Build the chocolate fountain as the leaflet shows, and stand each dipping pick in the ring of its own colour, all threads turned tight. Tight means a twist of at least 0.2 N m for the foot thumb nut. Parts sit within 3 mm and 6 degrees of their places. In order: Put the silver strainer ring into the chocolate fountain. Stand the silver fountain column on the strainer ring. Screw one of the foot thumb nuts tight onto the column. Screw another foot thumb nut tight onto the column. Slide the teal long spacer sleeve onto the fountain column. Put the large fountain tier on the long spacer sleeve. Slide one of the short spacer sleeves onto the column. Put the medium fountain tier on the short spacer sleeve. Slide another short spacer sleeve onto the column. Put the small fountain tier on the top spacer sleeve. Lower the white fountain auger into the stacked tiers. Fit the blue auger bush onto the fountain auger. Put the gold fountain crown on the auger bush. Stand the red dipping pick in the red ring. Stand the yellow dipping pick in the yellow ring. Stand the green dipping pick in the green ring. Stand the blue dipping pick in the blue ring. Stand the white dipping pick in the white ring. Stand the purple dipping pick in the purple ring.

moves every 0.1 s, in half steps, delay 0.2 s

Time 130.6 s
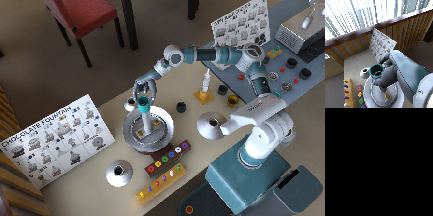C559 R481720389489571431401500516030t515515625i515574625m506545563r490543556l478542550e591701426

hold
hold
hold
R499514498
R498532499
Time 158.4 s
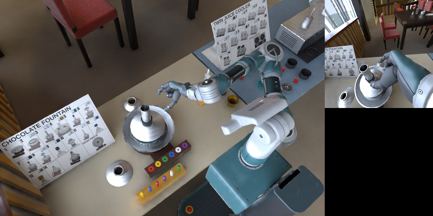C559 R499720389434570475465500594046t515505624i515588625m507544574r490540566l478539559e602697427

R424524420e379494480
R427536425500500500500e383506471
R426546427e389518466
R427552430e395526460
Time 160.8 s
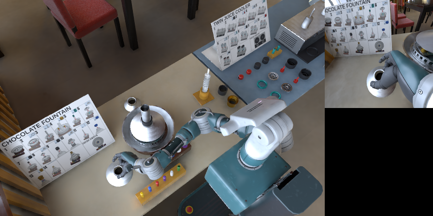C559 R446783339434570474465501594046t515505624i515588625m507544574r490540566l478539559e547757384

R504498501
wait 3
R501510498
R502522499
R502534499502500501500e514522490
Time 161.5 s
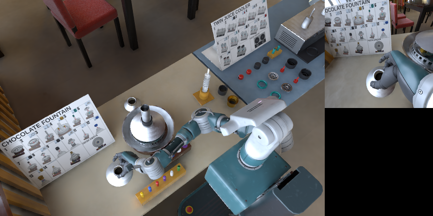C559 R446783339434570474465501594046t515505624i515588625m507544574r490540566l478539559e547757384

R502538499t500502500i500497500e518534481
R502536499t500508500i500491500e518530482
R502528499t500512500i500487500
R501516498t500511500i500489500
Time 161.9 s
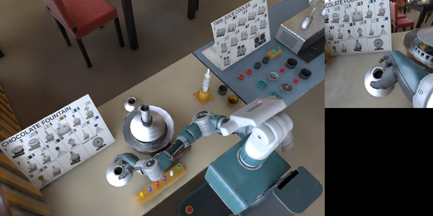C559 R446789340434571475465500594045t515505624i515588625m507544574r490540566l478539559e549761382

R501506498t500509500i500495500
Rt500502500i500496500
Rt501510499i502487498m500500497r500500497l501501498
Rt501519496i502478495
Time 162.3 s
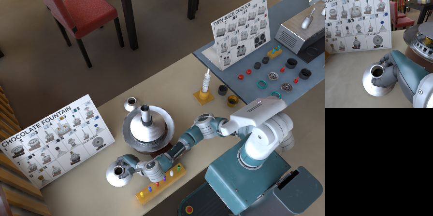C559 R447793340434570475465500594031t515515625i515578626m507544574r490540566l478539559e551763381

Rt501520496i502478495m500500497r500500497l501501497
Rt501523495i502475494m500500497r500500497
Rm500500497r500500497l500500498
R501496498m500500497r500500497l500500498
R501484498m500500497r500500497l500500498
R500466500
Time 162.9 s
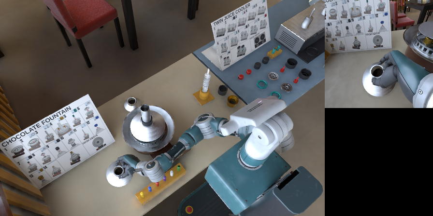C559 R447793340434571475465500594029t515516624i515576625m507544569r490540561l479540555e551763381

R500438500500498500500m500500497r500501497l500501498e487478515
R502416501e482468519
R503398503500496500500t502524495m500500497l500501498e479458527
R506390506500494500500e474436538
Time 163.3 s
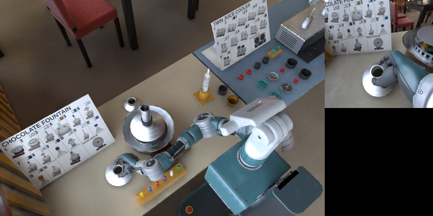C559 R446787340434571475464500593029t515515624i514576625m507544566r490540559l479540553e550761382

R509388513500492500500m500501498r500501499l500501499e474412553
R511388518500492500500e475390561
R514390521500492500500e484374566
R519392527500492500500r499502499e497362566
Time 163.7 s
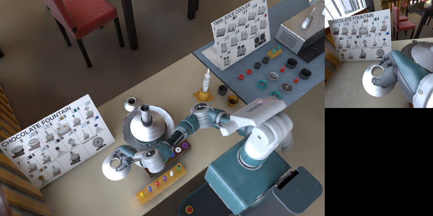C559 R447765341435571472461500592029t515515624i514576625m507544563r490541557l478542551e545749390

R525396535501492498500e516360565
R531398543501492498500e531378557
R535402550500490500500e548412554
R539410556500490500500e560444552
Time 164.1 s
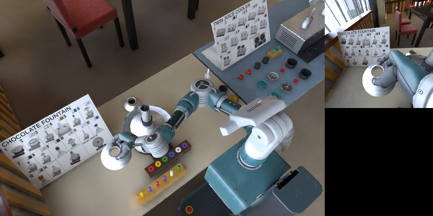C559 R451743346437571468456500590030t515515624i514576625m507545563r490543556l478542551e544722403

R545420564500490500500e572460553
R550426568500490500500e577476551
R554438575500492500500e582494548
R555446580500492500500
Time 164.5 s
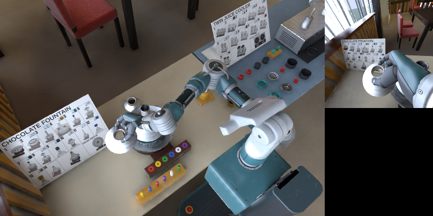C559 R459725358439571464450500586030t515515624i514576625m507545563r490543556l478542551e555708413

R558462583500492500500
R560472583500492500500
R556492578
R547510565500496500500
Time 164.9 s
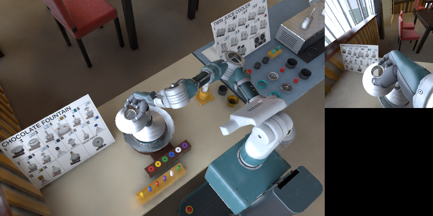C559 R471714374441571461445500583030t515515624i514576625m507545563r490543556l478542551e574707422

R530524538e558520509
R513528519500498500500e536516505
R503520503t501524495
hold
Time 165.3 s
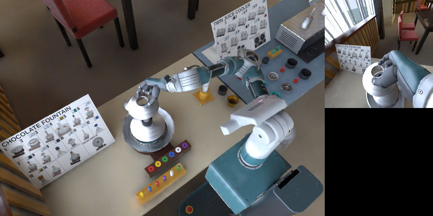C559 R481716388442571459442500581030t515515624i514576625m507545563r490543556l478542551e592711426

hold
hold
hold
hold
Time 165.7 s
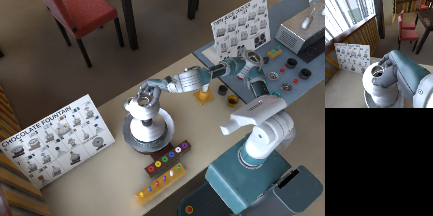C559 R482718388443571459442500581030t514515624i514576625m507545563r490543556l478542551e592712427

R497498495
hold
hold
hold
R501506498
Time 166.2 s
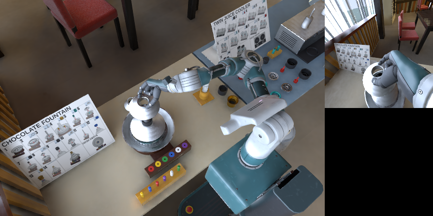C559 R481717388443571459442500581030t514515624i514576625m507545563r490543556l478542551e592711426

R502514499
R503520497
R501518496
R501514498
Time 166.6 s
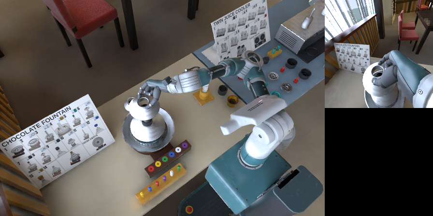C559 R481719388443571459442500581030t514515624i514576625m507545563r490543556l478542551e592712426

R501512498
hold
hold
R499498498
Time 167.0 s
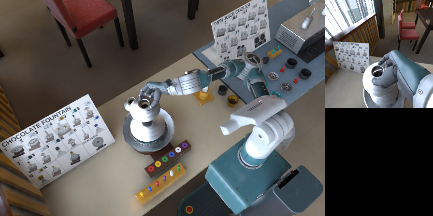C559 R482722388443571459442500581030t514515624i514576625m507545563r490543556l478542551e593715426

hold
R499500498
R499514498
R499530498502500499500
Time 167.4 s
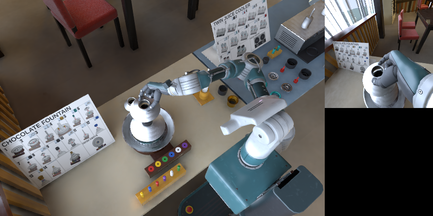C559 R482723388442571459442500581030t514515624i514576625m507545563r490543556l478542551e593715426

R499550496
R501564496
R501572496e514542494
R501570496e516538495
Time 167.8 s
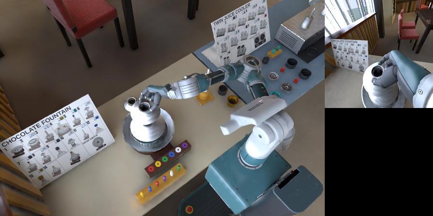C559 R481732388443571459442500581030t514515624i514576625m507545563r490543556l478542551e594721426

R501562496e512536493
R501552498e514528496
R501536498
R499524498
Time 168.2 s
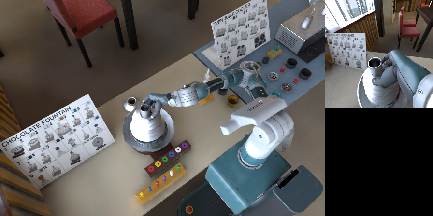C559 R482745389443571459442500581030t514515624i514576625m507545563r490543556l478542551e597728424

R499512496500500500500
hold
hold
hold
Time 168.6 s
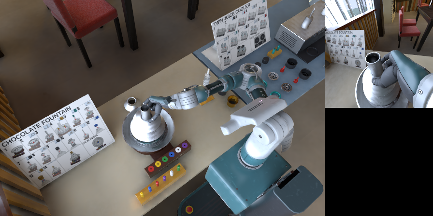C559 R482749389443571459442500581030t515515624i515576625m507545563r490543556l478542551e597730424

Rt501512498i502488498
Rt499500500i500499500
Rt500499500i500501500
Rt500499500i500501500
Rt500498500i500502500
Rt500497500i500502500
Rt500492500i500509500m500499504r500498504l501498502
Rt500494500m500499506r500499503l500499503
Rm500501507r500498507l501498505
Rm500500506r500500504l500499503
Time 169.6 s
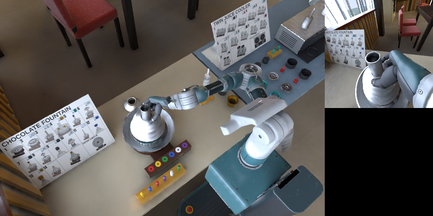C559 R482749388443571459442500581037t515510624i515581625m507544563r490543556l478542551e597730424

R506494502m500500506r500500504
R515486511r500500502l500500502
R531474522r500500502
R545464530r500500502
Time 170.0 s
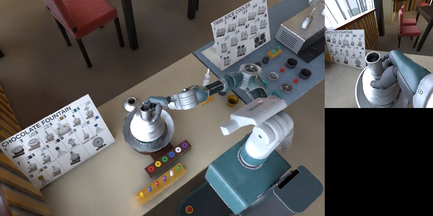C559 R482748389443571459442500581044t515506624i515587625m507544573r490541563l478540556e599729424

R560456537500498500500i500501500l501500502
R573450541500496500500r500499501
R587450537500492500500r500499501e614450491
R598454528500490500500l500499501
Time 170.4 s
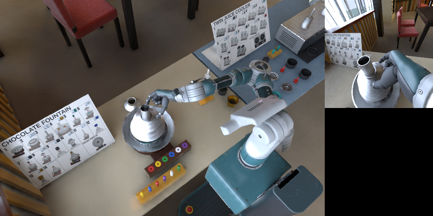C559 R491742395443571459442500581044t515506624i515587625m507544574r490541565l478540558e608725425

R604462521500488500500
R607470518500486500500
R607474518498482499500
R607478520498482499500
